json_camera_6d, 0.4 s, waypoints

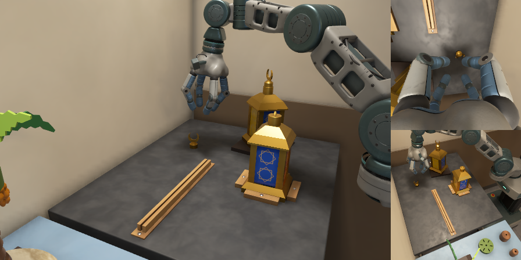R 24 -74 932, -15 91 38, -30 -41 86, 44, tips 0 -31 158, 31 0 157, 0 32 158, -32 0 158. Base. Camera 414, 1 -93 -36
{"arm": {"position": [0.024, -0.074, 0.932], "rotation": [-0.943, -0.017, -0.334, -0.299, -0.405, 0.864], "gripper": 0.044, "thumb": [0.000, -0.031, 0.158], "index": [0.031, 0.000, 0.157], "middle": [0.000, 0.032, 0.158], "ring": [-0.032, 0.000, 0.158]}, "base": [0.000, 0.000, 0.000]}

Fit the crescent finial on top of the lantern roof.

{"arm": {"position": [-0.004, -0.028, 0.964], "rotation": [-0.880, 0.143, -0.454, -0.474, -0.335, 0.814], "gripper": 0.044, "thumb": [0.000, -0.031, 0.157], "index": [0.031, 0.000, 0.157], "middle": [0.000, 0.032, 0.158], "ring": [-0.032, 0.000, 0.158]}, "base": [0.000, 0.000, 0.000]}
